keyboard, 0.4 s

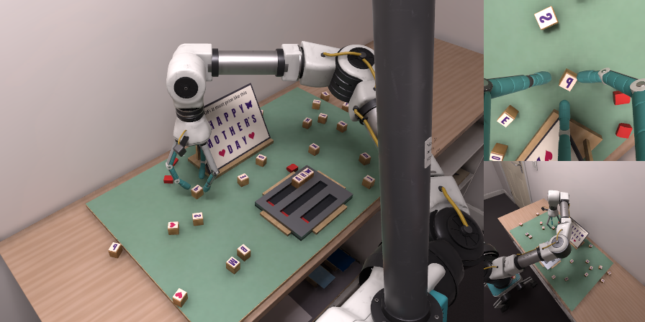R -110 720 736, 1 100 0, -73 1 68, 39, tips 0 -26 199, 22 12 200, -23 13 199. Base. Camera 780, 0 66 75, 100 0 0

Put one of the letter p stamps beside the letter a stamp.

-
